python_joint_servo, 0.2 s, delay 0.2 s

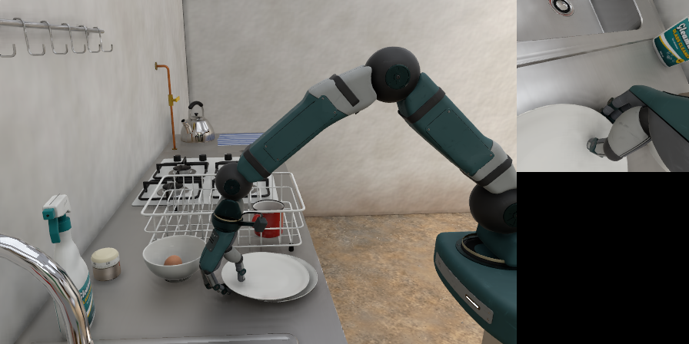R joints 6 37 94 37 -29, 594 -56 938, -38 -26 -89, 84 31 -45, 22, tips 15 28 124, 24 65 125, 7 65 125. Torso joints 648. Camera 556 709 1435, -3 -95 -30, -100 3 -2
arm.servo_j([0.099, 0.645, 1.643, 0.650, -0.512])
arm.gripper.move(0.022)
arm.move_thumb(0.015, 0.028, 0.124)
arm.move_index(0.024, 0.065, 0.125)
arm.move_middle(0.007, 0.065, 0.125)
torso.move(0.648)

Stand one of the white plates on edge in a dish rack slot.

arm.servo_j([0.099, 0.645, 1.643, 0.651, -0.513])
arm.gripper.move(0.014)
arm.move_thumb(0.015, 0.032, 0.124)
arm.move_index(0.023, 0.061, 0.125)
arm.move_middle(0.007, 0.061, 0.125)
